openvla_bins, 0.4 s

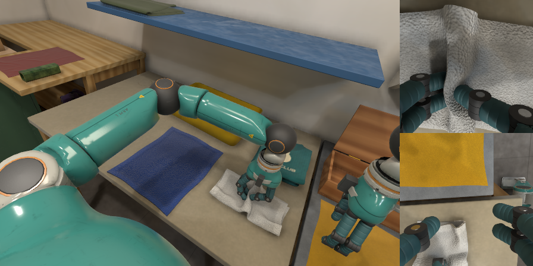R 280 196 420, -10 78 62, -55 48 -68, 53, tips 0 -35 146, 12 34 147, -12 34 147. L 160 195 610, -9 78 62, 82 41 -39, 2, tips 0 -3 139, 12 -23 145, -12 -23 145. Base. Camera 1342, 10 -77 -62

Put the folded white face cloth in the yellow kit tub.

128 128 128 128 128 128 106 128 128 128 128 128 128 128 128 128 131 81 97 130 105 109 0 128 127 128 128 130 127 128 130 128 128 128 128
